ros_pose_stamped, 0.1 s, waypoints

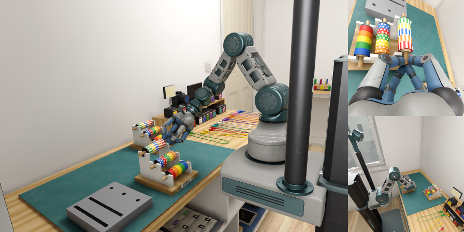R 484 41 914, 32 69 -65, 82 -54 -17, 3, tips 0 -15 157, 17 0 157, 0 7 153, -10 0 153. Base. Camera -181 799 1294, 61 -75 -26, -78 -62 -7
pose: {position: {x: 0.4844, y: 0.0411, z: 0.9141}, orientation: {x: -0.815, y: -0.400, z: -0.326, w: 0.263}}
gripper: {position: 0.0031}
thumb: {thumb_x: 0.0000, thumb_y: -0.0152, thumb_z: 0.1570}
index: {index_x: 0.0174, index_y: 0.0000, index_z: 0.1573}
middle: {middle_x: 0.0000, middle_y: 0.0068, middle_z: 0.1530}
ring: {ring_x: -0.0097, ring_y: 0.0000, ring_z: 0.1534}
base: {forward: 0.0000, left: 0.0000, turn_left: 0.000}

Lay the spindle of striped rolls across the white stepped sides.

pose: {position: {x: 0.4840, y: 0.0399, z: 0.9030}, orientation: {x: -0.815, y: -0.399, z: -0.326, w: 0.264}}
gripper: {position: 0.0000}
thumb: {thumb_x: 0.0000, thumb_y: 0.0132, thumb_z: 0.1382}
index: {index_x: -0.0246, index_y: 0.0010, index_z: 0.1243}
middle: {middle_x: 0.0000, middle_y: -0.0240, middle_z: 0.1275}
ring: {ring_x: 0.0212, ring_y: 0.0000, ring_z: 0.1285}
base: {forward: 0.0002, left: 0.0000, turn_left: 0.000}
